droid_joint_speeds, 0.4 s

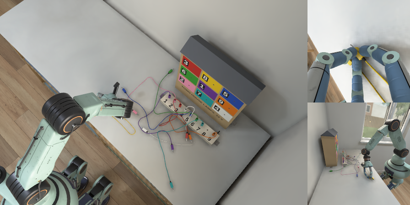R joints 11 28 112 61 55 35, 436 81 14, 7 69 -72, -6 -72 -69, 8, tips 0 -12 147, 12 2 146, -12 2 146. Torso joints 166. Base. Camera 143 -432 1284, 31 21 -92, 58 -81 1

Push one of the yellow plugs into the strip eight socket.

[0.00, -0.08, 0.01, -0.04, 0.03, 0.07, 1.00, 0.000, 0.031, -0.018, -0.038, -0.021, -0.026, 0.039, -0.025, -0.027, 0.000, 0.000, 0.000, 0.000]
